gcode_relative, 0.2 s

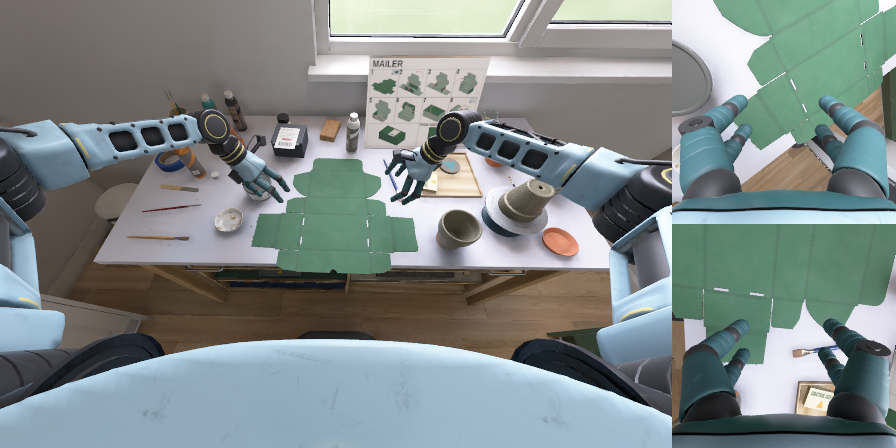R 550 -171 886, 7 36 -93, 99 10 11, 76, tips 19 -44 131, 19 49 131, -19 49 131, -19 -49 131. L 526 189 888, -2 -39 -92, -48 -80 35, 73, tips 19 44 131, 19 -46 131, -19 -46 131, -19 46 131. Base. Head 1 59. Camera 122 0 1393, 51 1 -86, 1 -100 0

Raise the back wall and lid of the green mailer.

T1 G91 G1 X9.1 Y-6.9 Z-46.5 A0.8 B0.5 C-3.4 S54.9
T1 M100 (thumb) 0.0 7.5 0.0
T1 M100 (index) 0.0 -6.9 0.0
T1 M100 (middle) 0.0 -6.9 0.0
T1 M100 (ring) 0.0 6.3 0.0
T2 G91 G1 X13.2 Y-5.5 Z-44.9 A-0.8 B-0.1 C-1.3 S52.5
T2 M100 (thumb) 0.0 -7.5 0.0
T2 M100 (index) 0.0 6.8 0.0
T2 M100 (middle) 0.0 6.8 0.0
T2 M100 (ring) 0.0 -6.7 0.1
